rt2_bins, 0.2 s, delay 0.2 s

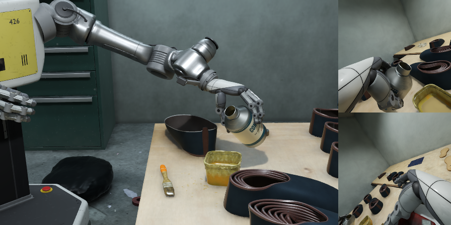R 626 -197 297, 37 86 -35, 92 -39 3, 104, tips 9 -10 133, 25 112 135, 7 113 135, -11 113 131. L 807 343 141, 45 -5 -89, -83 -38 -40, 71, tips 12 -9 134, 25 -96 136, 7 -97 135, -11 -95 131. Camera 1698 -729 644, -70 63 -32, 68 74 -3

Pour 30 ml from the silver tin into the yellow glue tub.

0 128 128 128 128 128 128 0 128 128 128 128 128 128 128 128 128 128 128 128 128 128 127 156 129 128 117 128 128 128 128 128 128 128 128 128 128 128 128
